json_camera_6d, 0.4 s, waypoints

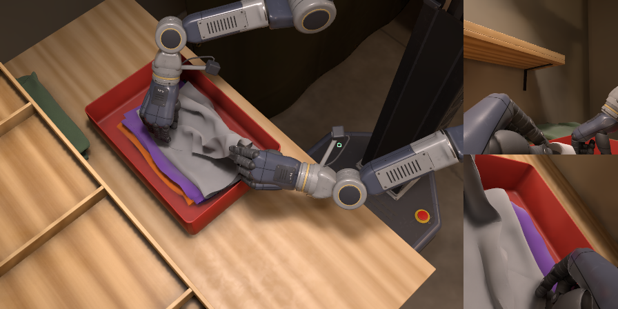R -143 -54 1219, 3 47 88, -32 84 -44, 11, tips 15 28 124, 15 65 126, 6 44 75, -10 40 67, -21 39 60. L 13 -9 1072, -69 -29 67, 69 2 72, 0, tips 15 -43 125, 16 -55 126, 6 -45 63, -10 -43 56, -22 -42 51. Base. Camera 1079, -4 -47 -88
{"right": {"position": [-0.143, -0.054, 1.219], "rotation": [0.946, 0.269, -0.180, -0.322, 0.839, -0.439], "gripper": 0.011, "thumb": [0.015, 0.028, 0.124], "index": [0.015, 0.065, 0.126], "middle": [0.006, 0.044, 0.075], "ring": [-0.010, 0.040, 0.067], "little": [-0.021, 0.039, 0.060]}, "left": {"position": [0.013, -0.009, 1.072], "rotation": [0.222, -0.958, -0.181, 0.691, 0.024, 0.723], "gripper": 0.000, "thumb": [0.015, -0.043, 0.125], "index": [0.016, -0.055, 0.126], "middle": [0.006, -0.045, 0.063], "ring": [-0.010, -0.043, 0.056], "little": [-0.022, -0.042, 0.051]}, "base": [0.000, 0.000, 0.000]}

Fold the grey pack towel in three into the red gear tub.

{"right": {"position": [-0.143, -0.052, 1.222], "rotation": [0.946, 0.268, -0.182, -0.321, 0.853, -0.411], "gripper": 0.011, "thumb": [0.015, 0.028, 0.124], "index": [0.015, 0.066, 0.126], "middle": [0.006, 0.044, 0.075], "ring": [-0.010, 0.040, 0.067], "little": [-0.021, 0.039, 0.060]}, "left": {"position": [0.012, -0.009, 1.072], "rotation": [0.223, -0.958, -0.181, 0.691, 0.024, 0.723], "gripper": 0.000, "thumb": [0.022, -0.089, 0.097], "index": [0.027, -0.008, 0.094], "middle": [0.006, -0.045, 0.063], "ring": [-0.010, -0.043, 0.056], "little": [-0.021, -0.041, 0.052]}, "base": [0.000, 0.000, 0.000]}
